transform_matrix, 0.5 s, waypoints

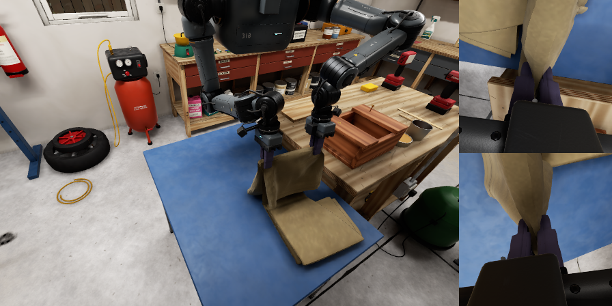R 444 -127 238, 20 0 -98, 98 0 20, 10. L 443 82 238, 20 1 -98, -98 -1 -20, 9. Base. Camera 882 -456 747, -69 30 -66, 36 93 4
right matrix: -0.004 0.979 0.202 0.444 1.000 0.004 0.001 -0.127 0.000 0.202 -0.979 0.238; gripper: 0.010
left matrix: 0.008 -0.980 0.200 0.443 -1.000 -0.006 0.007 0.082 -0.006 -0.200 -0.980 0.238; gripper: 0.009
base: 0.000 0.000 0.000

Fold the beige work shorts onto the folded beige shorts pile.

right matrix: -0.003 0.979 0.203 0.442 1.000 0.004 -0.001 -0.128 -0.002 0.203 -0.979 0.238; gripper: 0.006
left matrix: 0.007 -0.980 0.198 0.441 -1.000 -0.005 0.008 0.081 -0.007 -0.198 -0.980 0.237; gripper: 0.005
